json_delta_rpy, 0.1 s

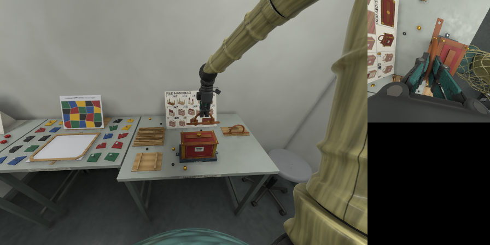R 692 -297 263, 1 -2 -100, -98 21 -1, 11. Base. Camera 134 -23 648, 78 -21 -59, -26 -97 0

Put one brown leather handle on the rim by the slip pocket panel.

{"arm": {"position": {"x": -3.5, "y": 13.0, "z": -1.1}, "grip": 0.00}}
